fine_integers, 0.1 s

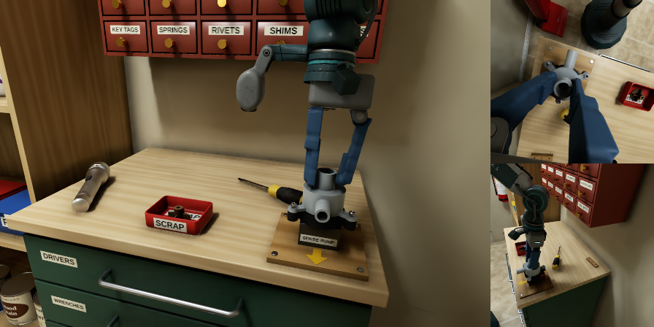R 415 -472 117, -16 8 -98, 39 92 2, 28. Camera 15 -307 284, 93 -13 -34, -13 -99 3
41508,-47161,11703,-5820,-29124,-750,2775

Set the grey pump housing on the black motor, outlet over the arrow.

41513,-47122,11698,-5879,-29122,-757,1898
